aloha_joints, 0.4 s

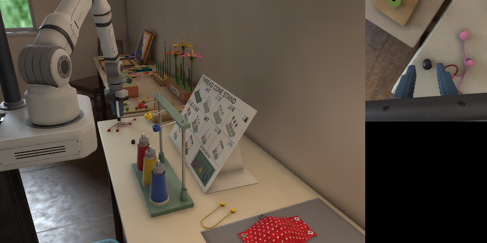R joints -60 50 113 0 16 21, 293 412 39, 0 0 -100, 64 -77 0, 32. Torso joints 590. Base. Camera 156 -894 576, 31 86 -41, 94 -34 1
[-1.056, 0.878, 1.977, -0.004, 0.286, 0.360, 0.29, 0.590, 0.000, 0.000, 0.000]

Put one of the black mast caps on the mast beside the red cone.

[-1.055, 0.924, 1.961, -0.005, 0.254, 0.360, 0.29, 0.590, 0.000, 0.000, 0.000]
